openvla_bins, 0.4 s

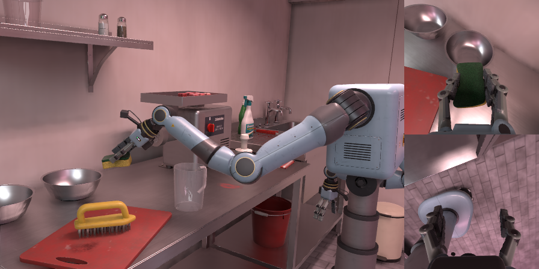R 577 383 1697, -5 97 24, 79 -11 61, 104. L -299 77 1256, -77 60 24, 6 -31 95, 49. Camera 1311, 4 -98 -18

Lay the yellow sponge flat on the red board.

128 128 128 128 128 128 255 133 169 65 119 135 158 114
